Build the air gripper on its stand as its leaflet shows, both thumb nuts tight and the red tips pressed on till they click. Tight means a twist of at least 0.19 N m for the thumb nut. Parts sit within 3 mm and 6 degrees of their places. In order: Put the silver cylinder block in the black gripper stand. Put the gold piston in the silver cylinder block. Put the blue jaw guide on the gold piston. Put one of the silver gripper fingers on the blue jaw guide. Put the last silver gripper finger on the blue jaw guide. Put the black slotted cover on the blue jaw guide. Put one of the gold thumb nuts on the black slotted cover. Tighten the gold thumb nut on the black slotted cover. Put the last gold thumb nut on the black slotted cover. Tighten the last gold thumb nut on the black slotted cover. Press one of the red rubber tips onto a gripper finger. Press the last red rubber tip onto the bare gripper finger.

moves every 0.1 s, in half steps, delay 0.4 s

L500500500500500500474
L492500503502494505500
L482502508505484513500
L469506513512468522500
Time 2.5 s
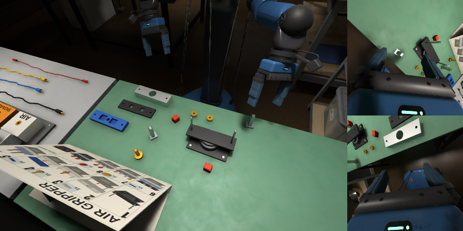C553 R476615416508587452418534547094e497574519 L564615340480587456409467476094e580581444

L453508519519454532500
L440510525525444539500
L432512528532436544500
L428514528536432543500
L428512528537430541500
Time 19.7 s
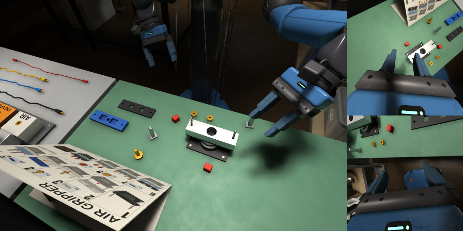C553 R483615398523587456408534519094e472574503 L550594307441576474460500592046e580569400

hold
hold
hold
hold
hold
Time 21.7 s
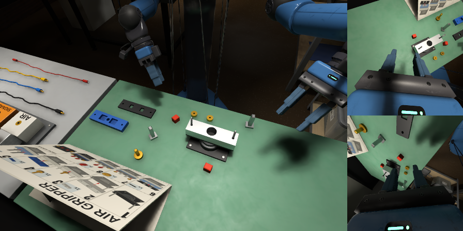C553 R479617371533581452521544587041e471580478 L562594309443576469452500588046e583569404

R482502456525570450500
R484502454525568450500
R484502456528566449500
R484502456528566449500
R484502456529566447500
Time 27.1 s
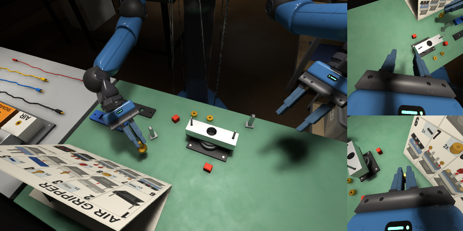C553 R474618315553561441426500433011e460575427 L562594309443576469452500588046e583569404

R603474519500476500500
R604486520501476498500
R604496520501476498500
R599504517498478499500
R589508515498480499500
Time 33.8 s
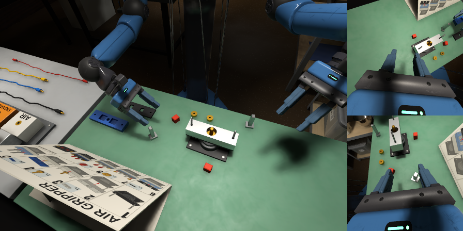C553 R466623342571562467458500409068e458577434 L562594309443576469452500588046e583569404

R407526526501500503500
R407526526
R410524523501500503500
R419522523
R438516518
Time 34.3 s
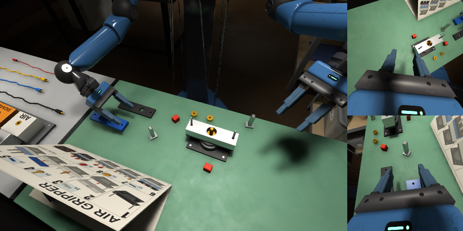C553 R443630349570563467458500409068e447574431 L562594309443576469452500588046e583569404

R460510512501502503500
R481504505
hold
hold
hold
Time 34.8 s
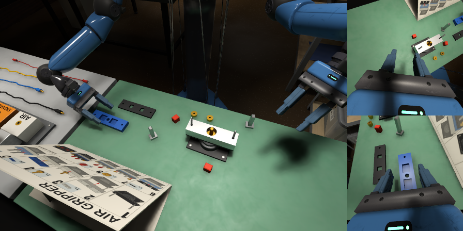C553 R424635354570564467457500410068e435569427 L562594309443576469452500588046e583569404

R507508499
R515516495
R518522492
R518524494
R510524496
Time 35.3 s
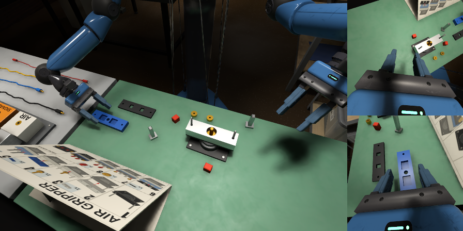C553 R424636354569564467457500410068e435568427 L562594309443576469452500588046e583569404

R503520499
R500512500502498501500
R499504502
R500498500500500500500
R501500503500502500468
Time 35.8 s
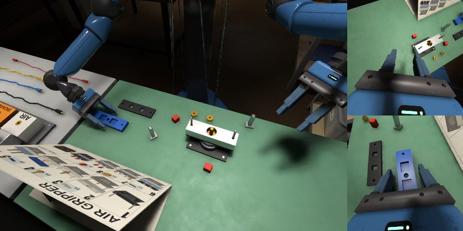C553 R427643353569564467457500410068e434567424 L562594309443576469452500588046e583569404

R500500500
R500498500500500500500
hold
hold
hold
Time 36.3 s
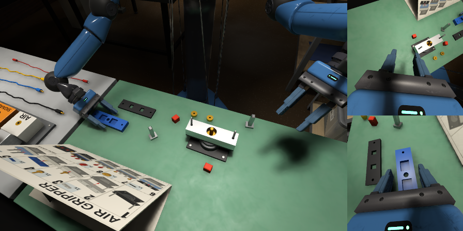C553 R427643353569565468457500410061e434567424 L562594309443576469452500588046e583569404

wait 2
R501480498
R506458496
R530442491
R558434485
R580438479
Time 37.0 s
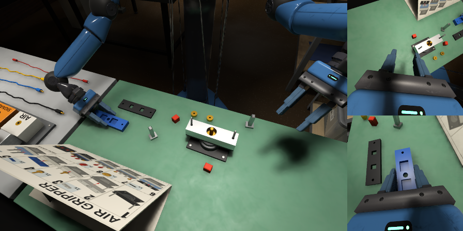C553 R427642353569565468457501410046e435567424 L562594309443576469452500588046e583569404

R592446476
R593450474
R594452472
R594454472
R594456472
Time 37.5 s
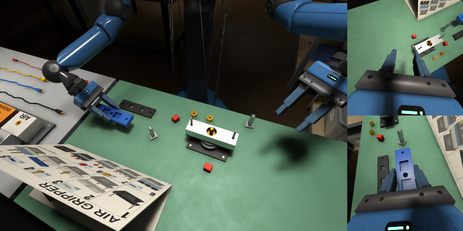C553 R441627349569565468457501410046e448575432 L562594309443576469452500588046e583569404

R596460473498498499500
R598464472
R601472471
R601478471
R601484471
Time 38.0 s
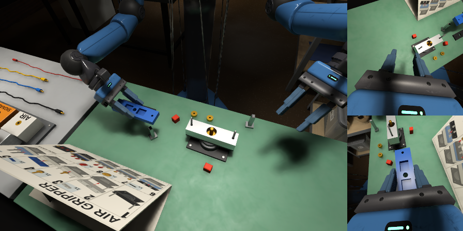C553 R467615341569565468457501410046e458577433 L562594309443576469452500588046e583569404

R602488469
R602492469
R602494469
R598496472
R589496474
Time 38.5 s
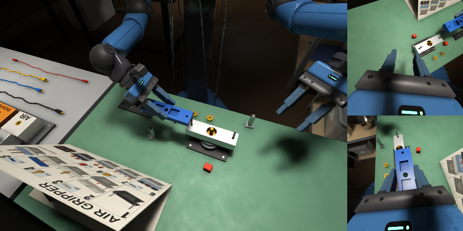C553 R495609333569565468458500409046e465576430 L562594309443576469452500588046e583569404

R560506480
R532516490
R510512496
R500504500
hold
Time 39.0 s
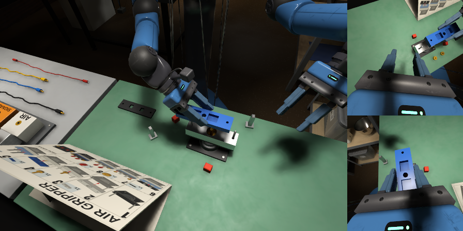C553 R522609325569565468458500409046e473573423 L562594309443576469452500588046e583569404

hold
hold
R500502500
R500508500
R500510500
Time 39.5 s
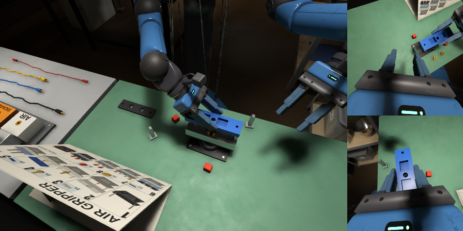C553 R524611324569565468458500409046e473573422 L562594309443576469452500588046e583569404

R500508500
R500508500
R499510502
R499510502
R499508502
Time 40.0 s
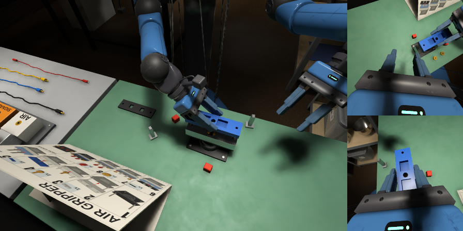C553 R524613324569565468458500409046e473573422 L562594309443576469452500588046e583569404

R498508499
R497510501
R499508502
R499508502
R500510500
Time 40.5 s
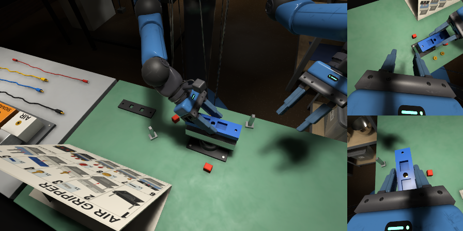C553 R524616324569565468458500409046e473573422 L562594309443576469452500588046e583569404

R500510500
R499508502
R499508502
R499508502
R500508500
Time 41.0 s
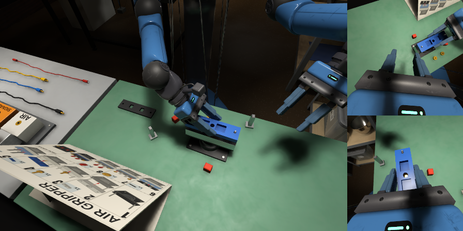C553 R524619324569565468458500409046e473573421 L562594309443576469452500588046e583569404

R500508500
R500508500
R499504502
hold
R499504502
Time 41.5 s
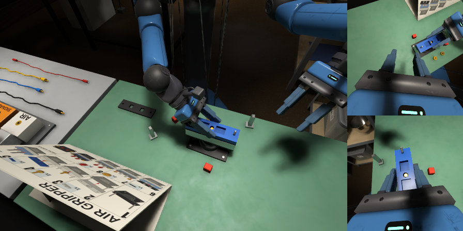C553 R524622324569565468458500409046e473573421 L562594309443576469452500588046e583569404

hold
R500498500
hold
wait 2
R500500500500500500515
hold
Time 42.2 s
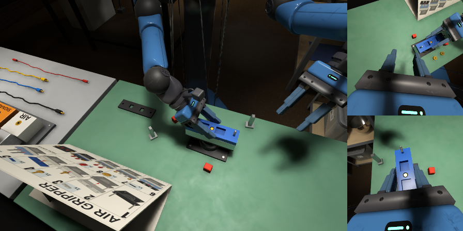C553 R524623323569565468458500409046e473572421 L562594309443576469452500588046e583569404

hold
hold
hold
hold
R499498502
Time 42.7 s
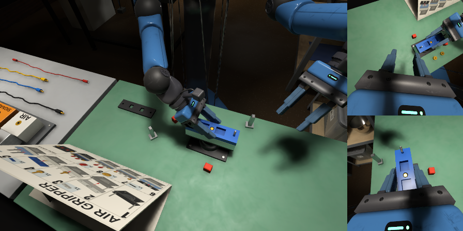C553 R524623323569564468458500409051e473572420 L562594309443576469452500588046e583569404

R499488502
R497474503
R489466506
R478462510
R465464516
R457470521
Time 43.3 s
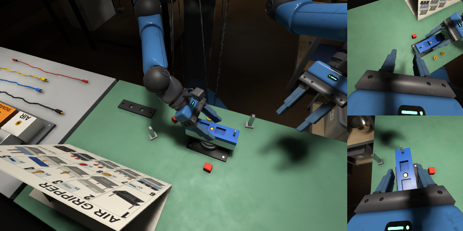C553 R524621324569565468458500409061e473573421 L562594309443576469452500588046e583569404

R462480519
R473486513500498500500
R484492506
hold
hold
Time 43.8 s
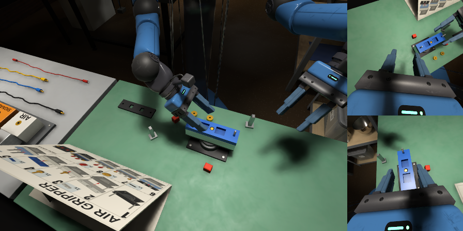C553 R516612327569565468458500409061e470575427 L562594309443576469452500588046e583569404

hold
R517496505500498500485
R538492512500496500500
R564490518499494497500
R583492524499492497500
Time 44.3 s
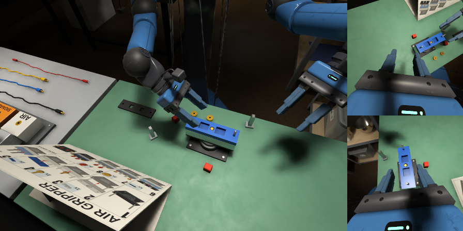C553 R513611329570565469459500409061e469575427 L562594309443576469452500588046e583569404

R595500527499490497500
R597510527499490497500
R593526526500488496500
R587540525498488495500
R577548523499490497500
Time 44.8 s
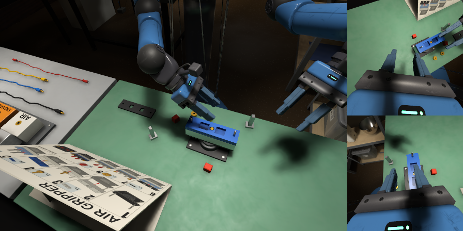C553 R531609334572563473465500406046e474576428 L562594309443576469452500588046e583569404

R568548520499492497500
R552538515499494497500
R534526512499496497500
R516512504
R504504502
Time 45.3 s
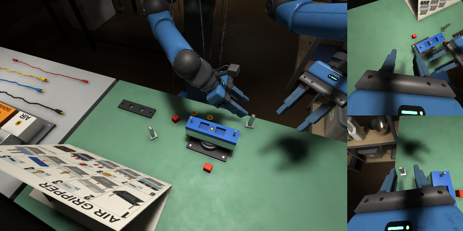C553 R553619339576561479473500404046e481574426 L562594309443576469452500588046e583569404

hold
hold
hold
R510510496500500500492
R520522493
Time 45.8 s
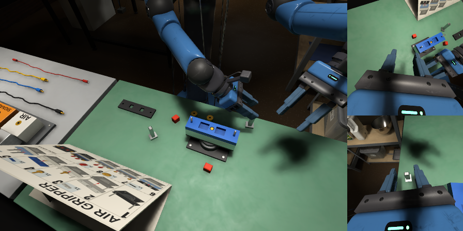C553 R559624341578560481476500403046e483573425 L562594309443576469452500588046e583569404

R519532495499502502500
R512536496
R506534500
R502526501
R500516500
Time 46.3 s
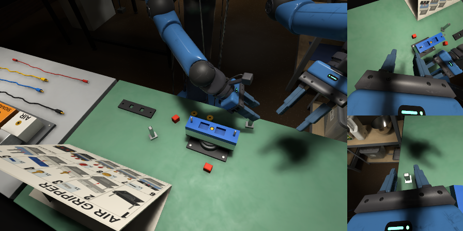C553 R562627340578560481476500403045e485572422 L562594309443576469452500588046e583569404

hold
hold
R499498502500500500462
hold
hold
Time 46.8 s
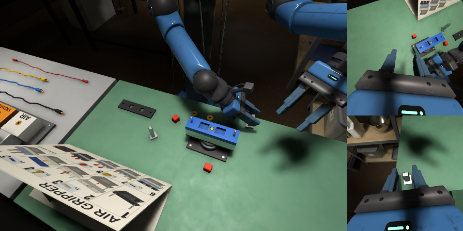C553 R563634340577560480475500403038e487570420 L562594309443576469452500588046e583569404

hold
hold
R500500500
hold
hold
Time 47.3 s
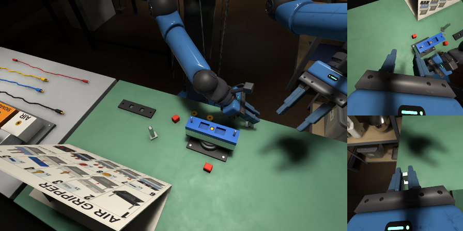C553 R563634340577560480475500403016e487570420 L562594309443576469452500588046e583569404

R498480499
R495456496
R483432489500504500500
R465418479500508500500
R450416470501510498500
R440418462501510498500
R427432457500510500500
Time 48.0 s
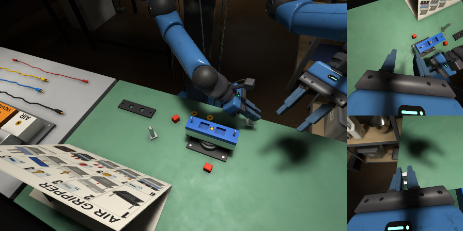C553 R560623338576561478473500404015e485572423 L562594309443576469452500588046e583569404

R421446450500512500500
R418472448501512498500
R420492452500510500500
R445512466500508500500
R471518481
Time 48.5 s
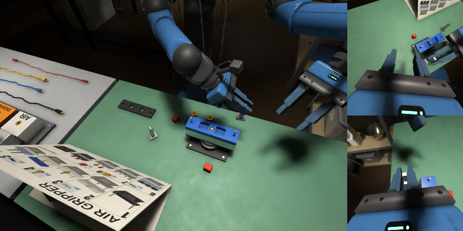C553 R544606328574561471464500407015e479573422 L562594309443576469452500588046e583569404

R487514495
hold
hold
hold
hold
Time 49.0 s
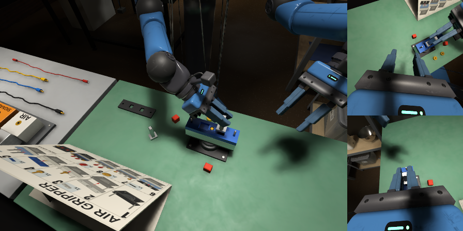C553 R531608320573560467459501409015e475571419 L562594309443576469452500588046e583569404

R500500500
R500502500500502500500
R500504500
R502506501
R502508501
R499508502
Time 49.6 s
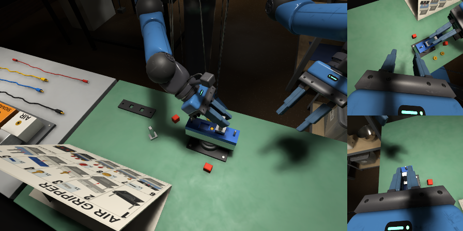C553 R531608320572560467458500409015e475571419 L562594309443576469452500588046e583569404

R499508502
R500508500
R500508500
R499506502
R499508502
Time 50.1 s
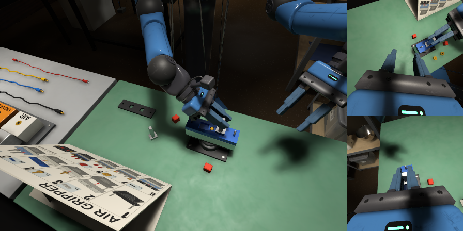C553 R531611320572560467458500409015e475571419 L562594309443576469452500588046e583569404

hold
hold
R500504500500500500500
hold
hold
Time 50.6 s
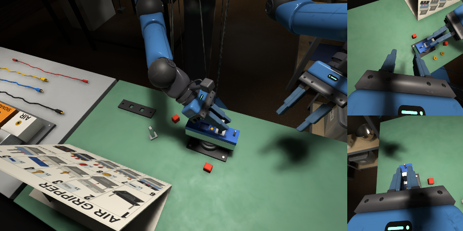C553 R531613320572560466458500409015e475571419 L562594309443576469452500588046e583569404

R500500500
hold
hold
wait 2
R500498500
hold
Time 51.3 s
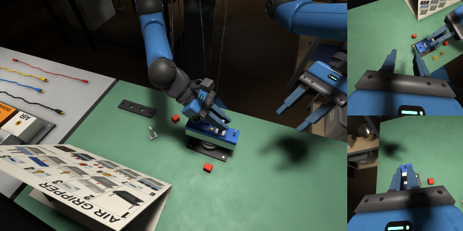C553 R531613321572560467458500409015e475571419 L562594309443576469452500588046e583569404

hold
R500500500500500500516
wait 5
R499496502
R499484502
R495470502
R484464508
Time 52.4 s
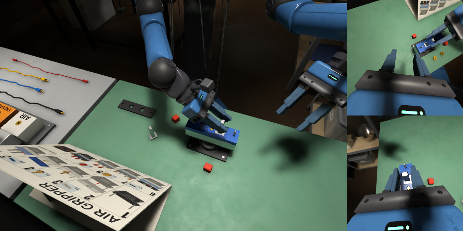C553 R531613320572560467458500409031e475571419 L562594309443576469452500588046e583569404

R473462513
R460466518
R455472520
R462482519
R476488512
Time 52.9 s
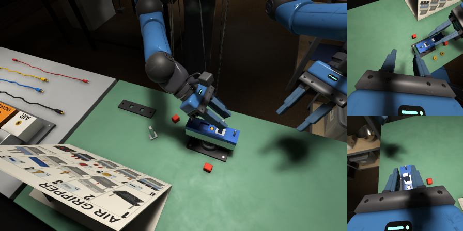C553 R528606322572561466458500409031e474573421 L562594309443576469452500588046e583569404

R489494506
hold
hold
hold
R485508509500500500537 L481500505
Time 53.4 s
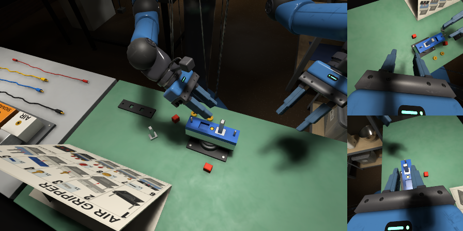C553 R519601326572560466458500409031e471574425 L562594309443576469452500588046e583569404

R466518520 L459502511
R444528535499500502500 L434506518
R430536544 L415506523
R421540549502500501500 L402506526
R418542550 L398508527
